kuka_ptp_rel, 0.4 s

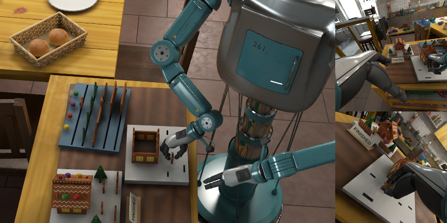R joints 44 23 -93 87 17 -98 136, 386 -184 67, 1 -5 -100, 51 -86 5, 13, tips 14 33 124, 21 61 126, 4 61 126. L joints 61 31 -77 78 94 -41 3, 499 45 242, -30 -40 -87, -79 61 -1, 96, tips 15 12 123, 21 -106 124, 4 -106 125. Torso joints 442. Base. Camera 1497 279 1624, -61 -28 -74, -49 87 8

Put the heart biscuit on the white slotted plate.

R: PTP_REL {A1 3.49, A2 4.14, A3 0.88, A4 10.29, A5 3.04, A6 -6.41, A7 -0.25}
R: GRIP(13.2)
L: PTP_REL {A1 -0.09, A2 -0.06, A3 -0.01, A4 -0.11, A5 0.00, A6 0.06, A7 -0.10}
SET_torso({t1 0.9})
